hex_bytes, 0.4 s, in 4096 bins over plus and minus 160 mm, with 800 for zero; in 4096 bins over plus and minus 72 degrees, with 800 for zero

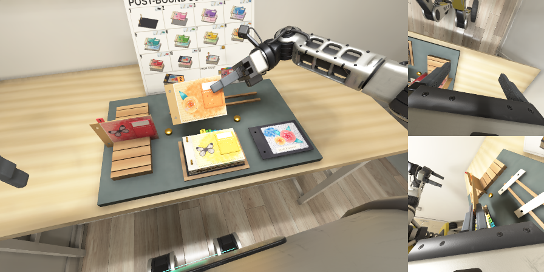R 30 311 379, -86 35 -37, -5 66 75, 4. L -324 247 88, 0 100 0, -96 0 -26, 110. Base. Head -15 54. Camera 1247, 0 81 58, 100 0 0

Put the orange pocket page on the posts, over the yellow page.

4F36808468D979AB88FFF800800800800800800000800800800800800
